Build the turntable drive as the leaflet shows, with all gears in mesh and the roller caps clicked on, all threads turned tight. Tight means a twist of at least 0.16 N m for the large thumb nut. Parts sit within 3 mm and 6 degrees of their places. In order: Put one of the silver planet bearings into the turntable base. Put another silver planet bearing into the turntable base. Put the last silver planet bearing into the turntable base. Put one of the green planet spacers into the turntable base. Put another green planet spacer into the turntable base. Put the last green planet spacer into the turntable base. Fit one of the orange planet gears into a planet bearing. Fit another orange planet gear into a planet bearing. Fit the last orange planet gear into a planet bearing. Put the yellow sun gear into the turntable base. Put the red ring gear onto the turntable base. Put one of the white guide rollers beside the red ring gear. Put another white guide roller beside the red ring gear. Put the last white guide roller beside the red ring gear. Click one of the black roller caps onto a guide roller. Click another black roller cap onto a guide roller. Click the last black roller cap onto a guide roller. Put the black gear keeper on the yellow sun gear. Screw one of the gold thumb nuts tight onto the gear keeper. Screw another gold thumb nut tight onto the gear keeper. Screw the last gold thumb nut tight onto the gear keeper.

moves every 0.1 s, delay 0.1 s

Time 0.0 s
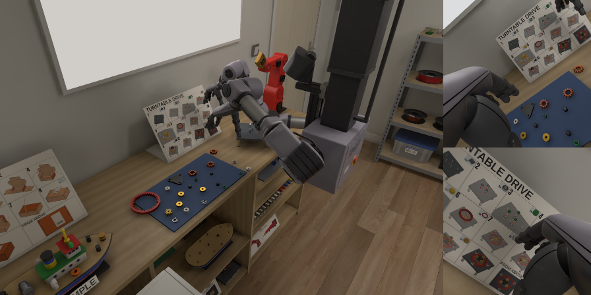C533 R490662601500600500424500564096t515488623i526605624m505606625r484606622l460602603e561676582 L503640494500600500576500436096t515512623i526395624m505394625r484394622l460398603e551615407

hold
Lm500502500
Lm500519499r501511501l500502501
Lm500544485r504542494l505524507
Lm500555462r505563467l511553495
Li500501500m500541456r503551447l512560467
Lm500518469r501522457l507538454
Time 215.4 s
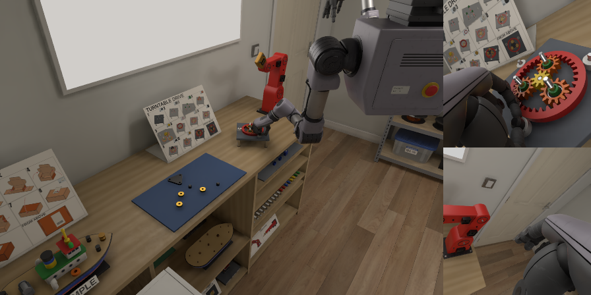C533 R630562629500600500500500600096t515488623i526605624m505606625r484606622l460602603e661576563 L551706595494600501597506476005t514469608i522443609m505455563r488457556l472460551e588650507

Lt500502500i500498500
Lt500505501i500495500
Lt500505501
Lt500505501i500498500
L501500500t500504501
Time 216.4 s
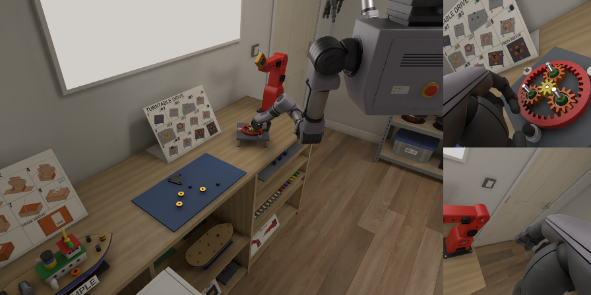C533 R630562629500600500500500600096t515488623i526605624m505606625r484606622l460602603e661576563 L551698594495600502597506476013t515474608i523435609m505456568r488458561l473461555e588651506

L474494460r500501504l500501503
L468501450500500499500l500501502
L466504448
L465506447499500499500
L466510448
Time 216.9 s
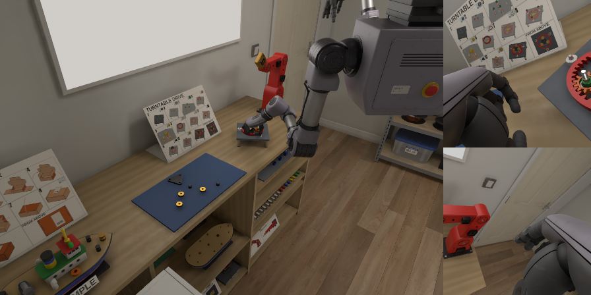C533 R630562629500600500500500600096t515488623i526605624m505606625r484606622l460602603e661576563 L537695573496600502597505476013t515473608i523434610m505456574r489460566l473463559e575653485

L465513447499500499500
L466515447
L466516448500499499500
L466517447500499499500
L465517446499500499500
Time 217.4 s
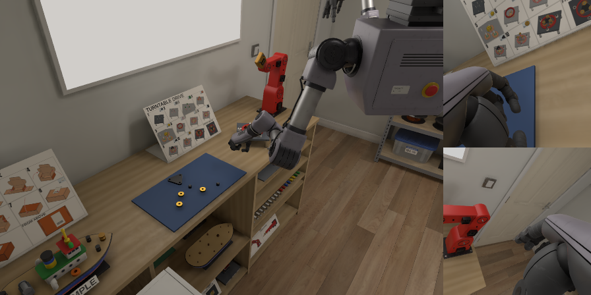C533 R630562629500600500500500600096t515488623i526605624m505606625r484606622l460602603e661576563 L519702545497600501597503476013t515473608i523434610m505456574r489460566l473463559e551643457

L466516447499500499500
L466516448500500499500
L468515450500500498500
L473512459
L481509472
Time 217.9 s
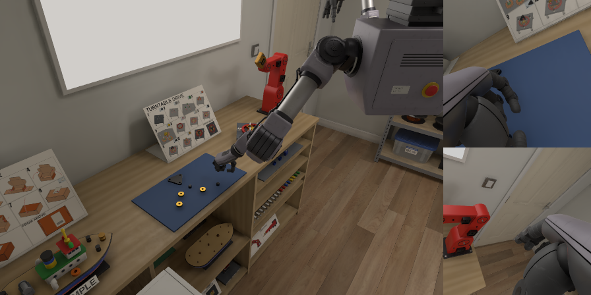C533 R630562629500600500500500600096t515488623i526605624m505606625r484606622l460602603e661576563 L500711517500600500597500476013t515473608i523434610m505456574r489460566l473463560e530620441

L490506484
L496502493
hold
hold
hold
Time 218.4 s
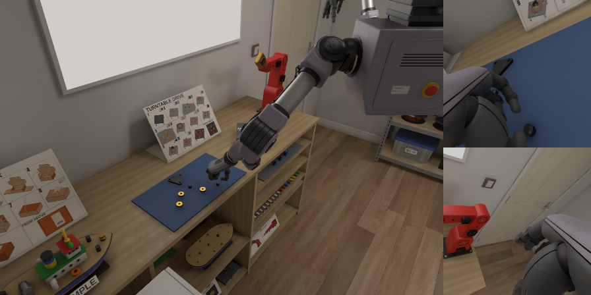C533 R630562629500600500500500600096t515488623i526605624m505606625r484606622l460602603e661576563 L495713509500600500597500476013t515473608i523434610m505456574r489460566l473463560e526614439

hold
L501500501
hold
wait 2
L499506498
L497512497
